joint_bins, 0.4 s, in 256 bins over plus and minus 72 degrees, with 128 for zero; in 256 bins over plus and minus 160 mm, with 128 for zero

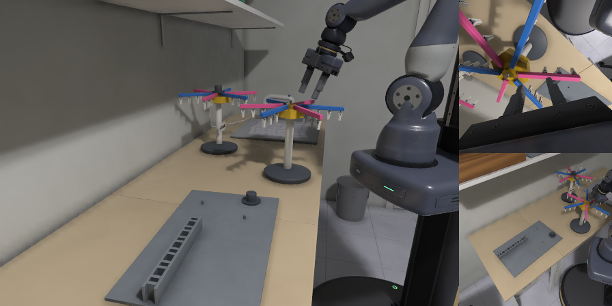R joints 60 -7 120 14 51 91, 237 -226 1051, 30 -15 -94, -33 91 -25, 44. Torso joints 508. Base. Camera 745 665 1178, -26 -91 -31, -96 27 0

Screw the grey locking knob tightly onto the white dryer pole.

98 135 125 113 121 99 101 128 128 128 128
